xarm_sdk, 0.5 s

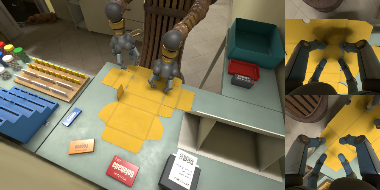R 458 -126 874, 2 16 -99, 100 -10 0, 65, tips 0 -42 179, 42 0 179, 0 42 179, -42 0 179. L 520 95 823, 1 -5 -100, -64 77 -4, 65, tips 0 42 179, 42 0 179, 0 -43 179, -42 0 179. Base. Camera 1060 137 1463, -55 -16 -82, -28 96 1
right.set_servo_cartesian([458.3, -126.3, 874.2, 179.9, -9.3, 84.5])
right.set_gripper_position(282)
right.move_thumb(0.0, -42.4, 179.1)
right.move_index(42.2, -0.2, 178.5)
right.move_middle(0.0, 41.9, 178.7)
right.move_ring(-42.3, -0.1, 178.8)
left.set_servo_cartesian([519.7, 95.2, 822.8, -177.5, -1.6, -140.5])
left.set_gripper_position(283)
left.move_thumb(0.0, 42.1, 178.8)
left.move_index(42.3, 0.0, 178.7)
left.move_middle(0.0, -42.5, 178.6)
left.move_ring(-42.4, 0.4, 178.7)
base.move(0.0, 0.0, 0.0)

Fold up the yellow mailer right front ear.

right.set_servo_cartesian([451.6, -127.2, 837.1, 180.0, -8.0, 84.7])
right.set_gripper_position(283)
right.move_thumb(0.0, -41.9, 178.3)
right.move_index(42.9, 0.1, 178.8)
right.move_middle(0.0, 42.2, 178.8)
right.move_ring(-42.7, -0.1, 178.6)
left.set_servo_cartesian([519.6, 94.9, 814.2, -177.3, -1.4, -140.5])
left.set_gripper_position(285)
left.move_thumb(0.0, 42.2, 179.0)
left.move_index(42.6, 0.0, 178.8)
left.move_middle(0.0, -42.3, 178.8)
left.move_ring(-42.6, 0.3, 178.7)
base.move(-0.2, 0.0, 0.0)
